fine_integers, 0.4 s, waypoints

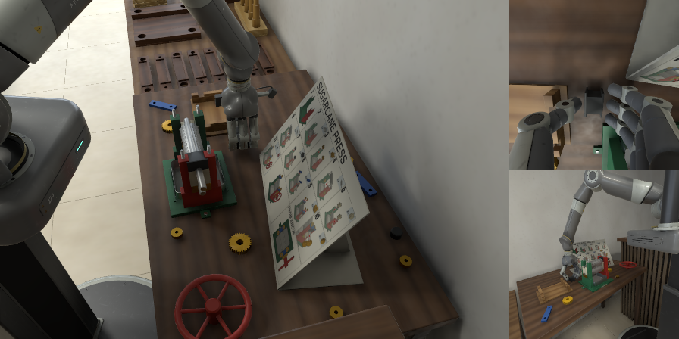R 414 461 36, 0 0 -100, 28 -96 0, 44, tips 0 -34 176, 30 32 178, 0 33 178, -30 33 178. Base. Camera 532 -427 845, -6 68 -73, 100 9 0
41386,46114,3593,31089,4404,-12,4367,0,-3441,17604,3034,3182,17772,0,3256,17786,-3034,3257,17785,0,0,0

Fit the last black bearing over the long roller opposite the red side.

41403,46128,3586,31099,4406,2,3363,0,-2941,17604,3034,2782,17772,0,2756,17786,-3034,2757,17785,0,0,3
